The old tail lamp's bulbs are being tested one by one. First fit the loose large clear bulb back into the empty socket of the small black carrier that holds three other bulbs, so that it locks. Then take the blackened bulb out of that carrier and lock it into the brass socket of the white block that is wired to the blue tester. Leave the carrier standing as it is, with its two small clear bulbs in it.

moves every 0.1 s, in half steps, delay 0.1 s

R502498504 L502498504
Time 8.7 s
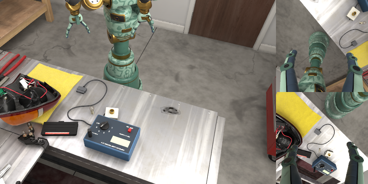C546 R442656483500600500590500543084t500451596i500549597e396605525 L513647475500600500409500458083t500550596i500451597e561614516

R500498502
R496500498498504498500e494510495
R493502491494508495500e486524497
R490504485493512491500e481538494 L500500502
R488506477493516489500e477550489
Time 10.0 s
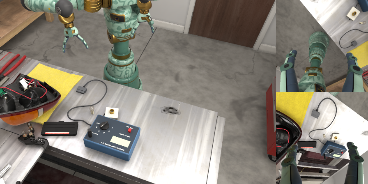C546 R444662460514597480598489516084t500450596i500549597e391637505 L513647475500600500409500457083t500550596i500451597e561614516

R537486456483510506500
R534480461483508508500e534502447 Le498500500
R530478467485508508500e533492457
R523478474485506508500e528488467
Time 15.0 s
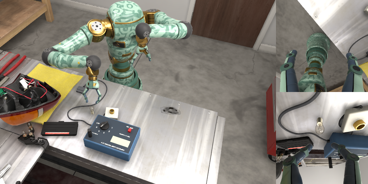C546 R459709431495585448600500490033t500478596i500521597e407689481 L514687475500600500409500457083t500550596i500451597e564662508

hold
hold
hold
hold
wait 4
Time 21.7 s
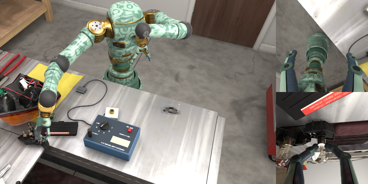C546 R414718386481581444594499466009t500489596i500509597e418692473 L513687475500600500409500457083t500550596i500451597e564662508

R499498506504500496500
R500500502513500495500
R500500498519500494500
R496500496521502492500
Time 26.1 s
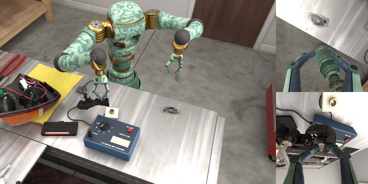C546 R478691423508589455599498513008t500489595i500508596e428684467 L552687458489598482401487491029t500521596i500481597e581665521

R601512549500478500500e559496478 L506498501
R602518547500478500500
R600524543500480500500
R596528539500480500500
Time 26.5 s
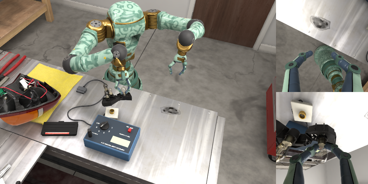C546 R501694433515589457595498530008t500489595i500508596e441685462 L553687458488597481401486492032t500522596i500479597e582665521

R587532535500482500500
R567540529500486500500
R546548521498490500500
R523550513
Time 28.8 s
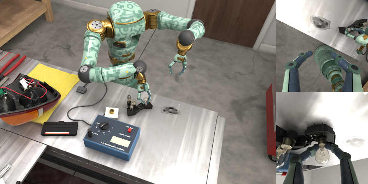C546 R521719440520589459591499542009t500490595i500510597e451697463 L553687458488597481401486492032t500522596i500479597e582665521

Rt500496500i500503500
Rt500491500i500510499
Rt500490501i500511500
Rt500494501i500508500
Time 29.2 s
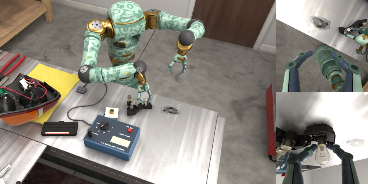C546 R521719440520589459591499542022t500483595i500516597e451697463 L553687458488597481401486492032t500522596i500479597e582665521

R498494502i500503500
R498468502 L500498504
R498438502500498500500
R490422503504490500500
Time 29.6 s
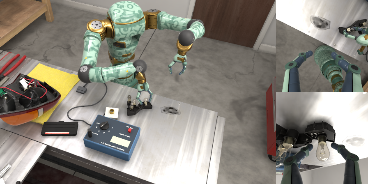C546 R520715440520589459591499542031t500479596i500521597e452694462 L553687458488597481401486492032t500522596i500479597e582665521

R476422501510480505500 L496500500
R456448499515464512500 L477510489
R442480498518450516500 L454522479
R438494497518448518500 L437530467
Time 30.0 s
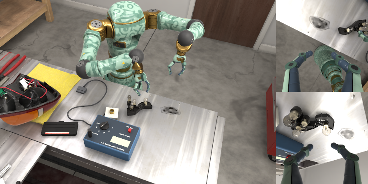C546 R513702440522593472580499561031t500479596i500521597e446688462 L550688456488597481401486492032t500522596i500479597e579666518

R444498500516450518500e465480504 L428536462
R456504499512460515500e474476503 L424538462
R468510501507470513500e479488504 L426538462
R482508502503484508500 L433538465
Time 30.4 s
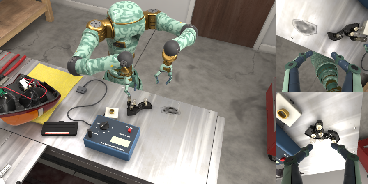C546 R502703440517598490555499584031t500479596i500521597e439684463 L534697447488597481401486492032t500522596i500479597e568669508

L439538469
R502498504500500500500 L452536477
L467528484
L483516492
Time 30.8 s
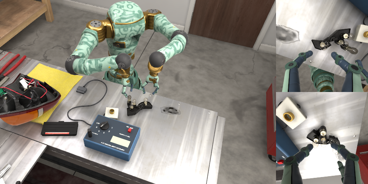C546 R500703440515598491551500586031t500479596i500521597e438684463 L522705440488597481401486492032t500522596i500479597e558673502

hold
hold
hold
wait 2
L504498504
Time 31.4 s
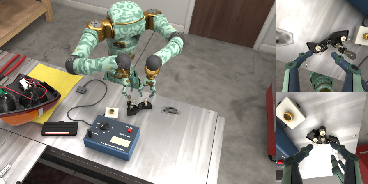C546 R501703440515598491551500586031t500479596i500521597e439684463 L520707439488597481401486492032t500522596i500479597e557673502

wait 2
L502498504
hold
R502502504 L502502504
R503520508 L503522508
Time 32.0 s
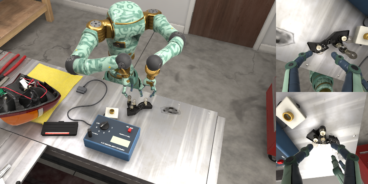C546 R501704440515598491551500586031t500479596i500521597e439684463 L521707440488597481401486492032t500522596i500479597e558673502

R504538515 L505544511
R503540512 L503548506
R501534506 L502540504
R500526502 L500528504
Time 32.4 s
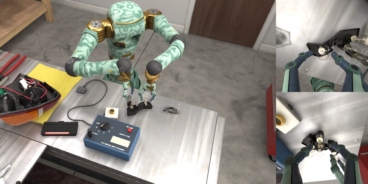C546 R501712442515598491551500586031t500479596i500521597e437688464 L521717440488597481401486492032t500522596i500479597e560678503

R500516502 L502516504
hold
L500500502
hold
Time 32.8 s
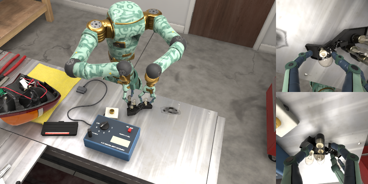C546 R501714442515598491551500586031t500479596i500521597e437689464 L521719440488597481401486492032t500522596i500479597e560679503

hold
R502500498t500505500i500495500 L500500504t500496500i500505500
R502500496
Rt500505500i500495500 L500500502t500496500i500505500
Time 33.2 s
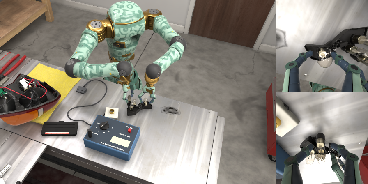C546 R501715441515598491551500586025t500482596i500518597e437689464 L521719440488597481401486492026t500519596i500482597e560680503

R500498502t500505500i500495500 Lt500496500i500505500
Rt500505500i500495500 L500498504t500496500i500505500
Rt500505500i500495500 Lt500496500i500505500
Rt500499500i500495500 Lt500496500i500505500
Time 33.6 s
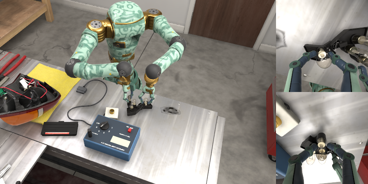C546 R501715441515598491551500586015t500487596i500513597e437689464 L521719440488597481401486492016t500514596i500487597e560680503

Rt500499500i500495500 Lt500496500i500505500
Rt500507498i500491497 Lt500496500i500501499
Rt500518492i500478487 Lt500496499i500508497
Rt500526485i500469476 L500504502t500486493i500522488
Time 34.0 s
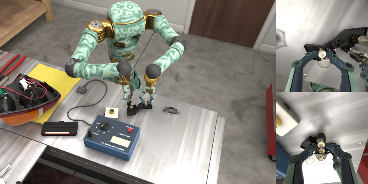C546 R501715441515598491551500586011t500488596i500510597e437689464 L521719440488597481401486492012t500512597i500488597e560680503

Rt500525483i500468472 L502508504t500478486i500533476
Rt500525484i500467473 L502510504t500476484i500533473
Rt500519490i500474483 L502510502i500532474
R500494502t500511495i500483492 Li500532476
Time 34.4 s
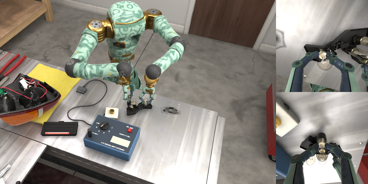C546 R501715441515598491551500586009t500490596i500509596e437689464 L521720440488597481401486492008t500511595i500491595e560680503

R500490502i500482491
R502486502t500512495 L502508504
R502486502t500514494i500479489
R500484502t500517492i500476486
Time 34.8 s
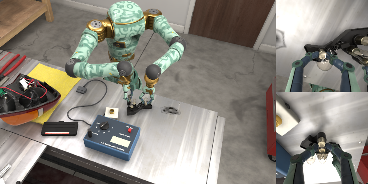C546 R502713441515598491551500586011t500489596i500510597e438689464 L521720440488597481401486492008t500510595i500491595e560680503

R498482502t500519490i500473482
R498470504t500521488i500470478 L500506502
R500462504t500518489i500472481 L500502502
R502456502t500511494i500482490 L500498502
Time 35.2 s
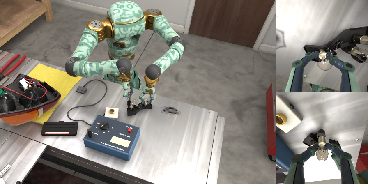C546 R501708441515598491551500586009t500490596i500510597e438686463 L521720440488597481401486492008t500510595i500491595e560680503

R502458502t500511495 L500496502
R500474504
R500490504i500482491
hold
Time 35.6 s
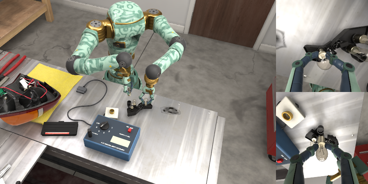C546 R501702441515598491551500586010t500489596i500509596e439684463 L521720440488597481401486492008t500510595i500491596e559680502

L502496504
R498498500498502500500t500512495i500485493 Lt500481490i500526484
R481498490494510495500t500510496i500488495 Lt500493497i500510496
R460498480493518489500t500508497i500490496 L500496504t500501500i500499500
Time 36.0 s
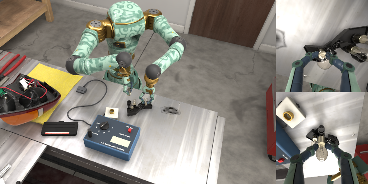C546 R499702439516598489554501584010t500489596i500510597e437684463 L521720440488597481401486492009t500511595i500491596e560680503

R446500474490524485500t500507498i500491497 Lt500503500i500497500
R441506469488526485500t500506498i500492497 Lt500504500i500496500
R445514470488526485500t500505498 Lt500510500i500489500
R451522473487524487500 Lt500508500
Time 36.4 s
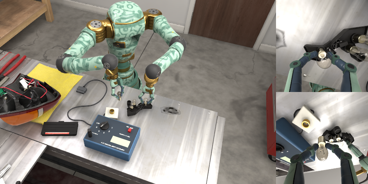C546 R486704431525594475571500571011t500489597i500510597e424686469 L521720440488597481401486492025t500519596i500483596e560680503

R462524480489518491500i500492497 Lt500505501i500493501
R475522487493512493500i500493497 L502494502i500497500
R487512495 L502468502
R496504502500502500500 L503438506
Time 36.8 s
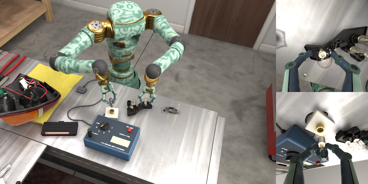C546 R481708428527591469576500565011t500489596i500511597e418688473 L521717440488597481401486492032t500522597i500478597e559678503

Rt500504499 L516414516t500501500
L535404526
L564424545
L588450562
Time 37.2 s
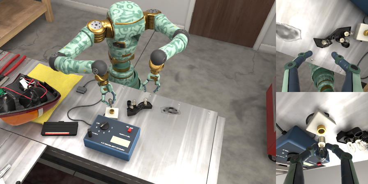C546 R481709429526591469576500565012t500488597i500510597e418688473 L529699446488597481401486492033t500522597i500478596e567669507

L599464569
L597466569
L591466566
L586470562
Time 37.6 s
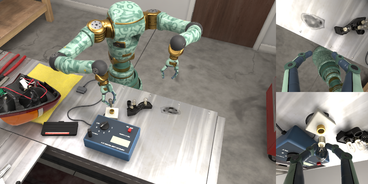C546 R481709429526591469576500565012t500488597i500510597e417688473 L550691460488597481401486492033t500522597i500478596e583668522

L575474552
L560480543
L533488526
hold
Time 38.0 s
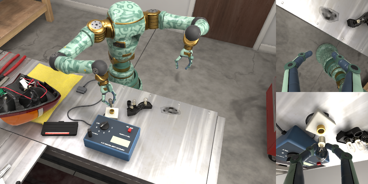C546 R481709429526591469576500565012t500488597i500510597e417688473 L563687469488597481401486492033t500522597i500478596e590668532

Rt500506498i500494498
hold
hold
hold
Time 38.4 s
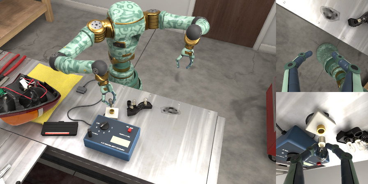C546 R481709429526591469576500565011t500489597i500511597e418688473 L563687469488597481401486492033t500522597i500478596e590668532

hold
L498500500
hold
L500498502
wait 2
R506512501497502508500t500507497i500490496
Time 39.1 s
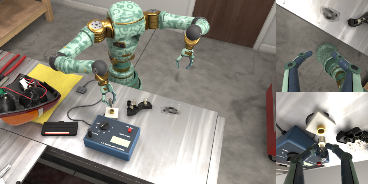C546 R481709429526591469576500565011t500489597i500511597e417688473 L563687469488597481401486492033t500522597i500478596e590668532

R508526497497502514500t500508497i500489496
R506524499497500510500i500488495
R502518502t500508497
R500512504
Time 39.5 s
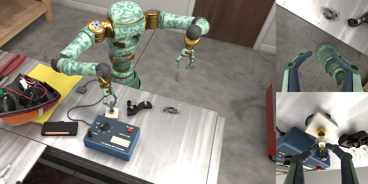C546 R482713428520592468576506564011t500489596i500511597e420690472 L563687469488597481401486492033t500522597i500478596e590668532

R498506502
R498502504
R497500506502500500500
R498500504506500505500
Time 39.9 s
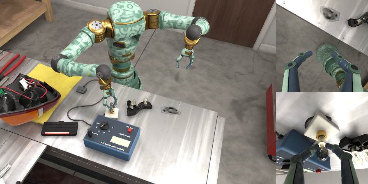C546 R482715428520593468576506564011t500489596i500511597e419690472 L563687469488597481401486492033t500522597i500478596e590668532

R500500500509502509500
R504502496516502516500
R506502497522500518500
R504500498515500514500
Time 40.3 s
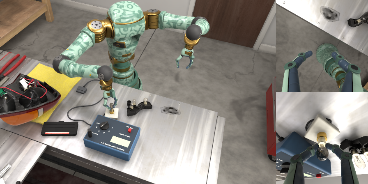C546 R482716428511597477576506564011t500489596i500511597e425690468 L563687469488597481401486492033t500522597i500478596e590668532

hold
hold
hold
hold
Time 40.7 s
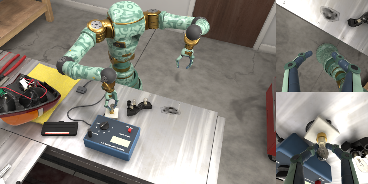C546 R482716427507598481576507564011t500489596i500511597e427689468 L563687469488597481401486492033t500522597i500478596e590668532

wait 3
R500504500506500503500
R500510500508500505500
R500510502506500505500e511496495
R500508502
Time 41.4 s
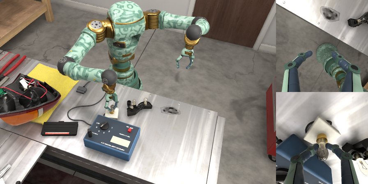C546 R482718427505599486576506565011t500489596i500511597e428689467 L563687469488597481401486492033t500522597i500478596e590668532

R500506502
R500504502
Rt500509496
R500504502t500511495i500486495
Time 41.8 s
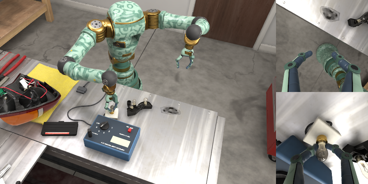C546 R482719427505599486576506565010t500490596i500510596e428689467 L563687469488597481401486492033t500522597i500478596e590668532

Rt500513494i500484493
Rt500514493i500482492
Rt500511495i500485494
R500498504t500504499i500495499
R500494504t500499500i500501500
Rt500497500i500503500
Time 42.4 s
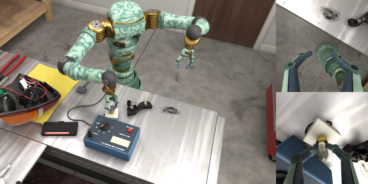C546 R482718427504599486576506565012t500489596i500511597e428689467 L563687468488597481401486492033t500522597i500478596e590668532

Rt500495500i500505500
Rt500489500i500511500
R500492502t500491500i500509500
R500468502i500506500
